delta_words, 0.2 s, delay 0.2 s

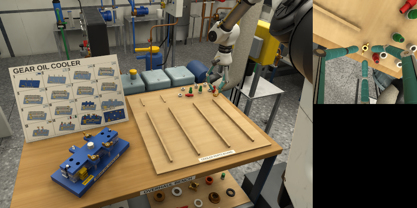R 320 578 993, 0 100 0, -27 -1 96, 34, tips 0 -24 199, 20 12 200, -20 12 199. Base. Camera 1483, 0 56 83, 100 -1 0

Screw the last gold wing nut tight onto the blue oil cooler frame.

R right 0 open 1t500500500i500500500m500500500 B500500500
